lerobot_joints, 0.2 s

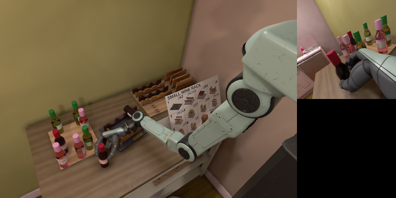R joints -19 10 68 69 -75 -27, 412 370 85, -65 57 -50, 66 75 0, 42, tips 19 25 149, 31 85 151, 8 86 151, -13 48 79. Torso joints 833. Base. Camera -141 429 1012, 63 -34 -70, -42 -91 6
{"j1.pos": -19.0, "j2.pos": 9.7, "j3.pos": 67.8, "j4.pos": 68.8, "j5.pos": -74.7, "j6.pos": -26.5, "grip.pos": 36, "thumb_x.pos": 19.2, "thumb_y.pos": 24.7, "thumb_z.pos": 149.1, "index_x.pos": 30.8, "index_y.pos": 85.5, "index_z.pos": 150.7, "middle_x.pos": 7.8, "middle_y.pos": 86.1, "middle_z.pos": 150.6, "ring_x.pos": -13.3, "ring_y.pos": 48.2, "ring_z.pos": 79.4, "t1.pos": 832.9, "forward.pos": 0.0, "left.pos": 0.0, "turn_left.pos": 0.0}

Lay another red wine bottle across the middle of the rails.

{"j1.pos": -19.0, "j2.pos": 9.7, "j3.pos": 67.8, "j4.pos": 68.8, "j5.pos": -74.7, "j6.pos": -26.5, "grip.pos": 23, "thumb_x.pos": 20.7, "thumb_y.pos": 42.7, "thumb_z.pos": 144.0, "index_x.pos": 29.8, "index_y.pos": 77.8, "index_z.pos": 148.1, "middle_x.pos": 7.9, "middle_y.pos": 79.9, "middle_z.pos": 147.5, "ring_x.pos": -13.3, "ring_y.pos": 48.2, "ring_z.pos": 76.9, "t1.pos": 832.9, "forward.pos": 0.0, "left.pos": 0.0, "turn_left.pos": 0.0}
